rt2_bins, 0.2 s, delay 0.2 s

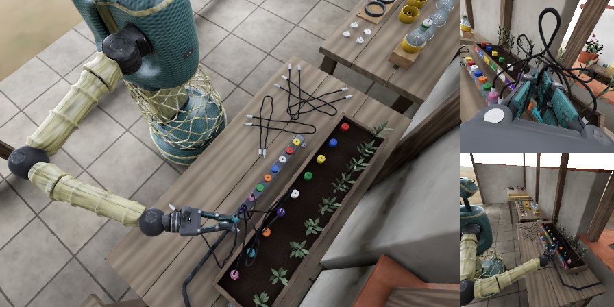R 787 -508 198, 79 59 -14, 60 -80 0, 11. Camera 931 -605 1100, -28 30 -91, 81 59 -5

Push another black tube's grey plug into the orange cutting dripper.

0 138 137 128 131 123 130 254
